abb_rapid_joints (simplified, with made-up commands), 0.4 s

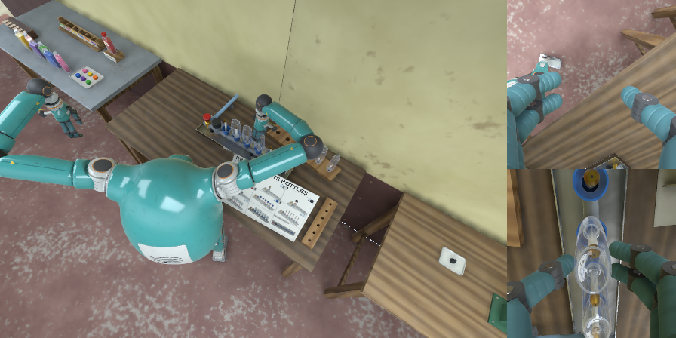R joints 93 97 -79 118 -76 82 73, 379 -356 200, -2 1 -100, -85 53 2, 31, tips 0 -24 146, 12 24 146, -12 24 147. L joints 87 121 -62 114 -64 97 32, 298 471 315, 0 0 -100, 97 24 0, 56, tips 0 37 145, 12 -36 147, -12 -36 147. Torso joints 472. Base. Camera -375 -317 1219, 48 -1 -88, 3 -100 3
T_ROB_R: MoveAbsJ [93.0,97.3,-79.2,118.5,-75.7,82.4,73.1], v10, fine, tool0;
T_ROB_R: g_MoveTo 30.8;
T_ROB_R: Set_thumb [0.0,-24.1,145.6];
T_ROB_R: Set_index [11.5,23.9,146.3];
T_ROB_R: Set_middle [-11.5,23.8,146.9];
T_ROB_L: MoveAbsJ [86.5,121.1,-61.5,114.4,-64.4,96.8,31.9], v10, fine, tool0;
T_ROB_L: g_MoveTo 56.0;
T_ROB_L: Set_thumb [0.0,37.1,145.3];
T_ROB_L: Set_index [11.5,-36.0,146.5];
T_ROB_L: Set_middle [-11.5,-35.9,146.5];
Set_torso [471.6];
Set_base [0.0,0.0,0.0];

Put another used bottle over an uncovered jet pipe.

T_ROB_R: MoveAbsJ [94.2,97.6,-78.1,118.0,-74.4,84.5,72.9], v20, fine, tool0;
T_ROB_R: g_MoveTo 43.7;
T_ROB_R: Set_thumb [0.0,-31.2,145.6];
T_ROB_R: Set_index [11.5,29.2,146.3];
T_ROB_R: Set_middle [-11.5,30.6,146.9];
T_ROB_L: g_MoveTo 56.1;
T_ROB_L: Set_thumb [0.0,37.4,145.4];
T_ROB_L: Set_index [11.5,-36.1,146.5];
T_ROB_L: Set_middle [-11.5,-36.0,146.5];
